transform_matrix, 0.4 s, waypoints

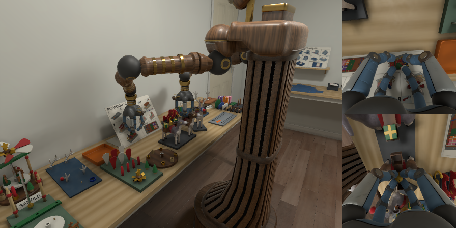R 410 72 179, 0 0 -100, 60 -80 0, 17, tips 0 -18 178, 18 -1 179, 0 19 178, -19 0 179. L 628 374 112, -1 0 -100, -65 76 0, 34, tips 0 27 178, 27 0 179, 0 -26 178, -26 0 179. Base. Camera -379 1232 711, 58 -73 -35, -79 -62 -2
right matrix: 0.802 0.597 -0.002 0.410 0.597 -0.802 0.002 0.072 0.000 -0.003 -1.000 0.179; gripper: 0.017; thumb: 0.000 -0.018 0.178; index: 0.018 -0.001 0.179; middle: 0.000 0.019 0.178; ring: -0.019 0.000 0.179
left matrix: -0.764 -0.646 -0.009 0.628 -0.646 0.764 -0.003 0.374 0.008 0.004 -1.000 0.112; gripper: 0.034; thumb: 0.000 0.027 0.178; index: 0.027 0.000 0.179; middle: 0.000 -0.026 0.178; ring: -0.026 0.000 0.179
base: 0.000 0.000 0.000

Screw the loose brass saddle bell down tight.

right matrix: 0.799 0.601 -0.002 0.409 0.601 -0.799 0.001 0.070 -0.001 -0.002 -1.000 0.179; thumb: 0.000 -0.019 0.178; index: 0.019 -0.001 0.179; middle: 0.000 0.020 0.178; ring: -0.020 0.000 0.179
left matrix: -0.764 -0.646 -0.009 0.628 -0.646 0.764 -0.001 0.374 0.008 0.004 -1.000 0.112; index: 0.027 0.000 0.178; middle: 0.000 -0.027 0.179
